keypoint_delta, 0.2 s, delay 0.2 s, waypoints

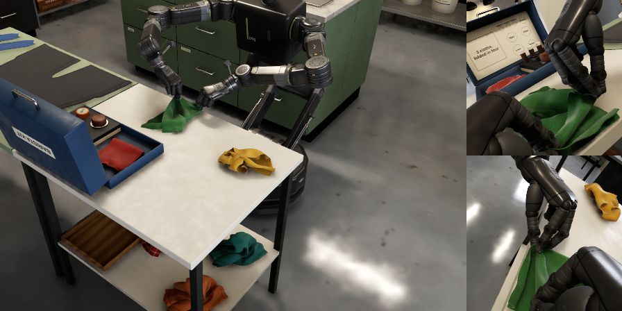R -203 997 1686, 9 99 10, 75 0 -66, 0, tips 18 42 126, 21 51 126, 7 47 126, -10 43 56, -22 42 51. L -103 1017 1640, -49 87 2, 74 41 54, 0, tips 17 -40 125, 24 -51 126, 6 -51 126, -10 -43 55, -22 -42 51. Base. Camera 1044, 2 61 79, 100 -3 0

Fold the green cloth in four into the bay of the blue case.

R501501501498500500499500501t500526489i499487494m498489494r500500500l501499501 L500500499500500502500500501t499488496i497508497m500505497r500500500l501501501 B500500500
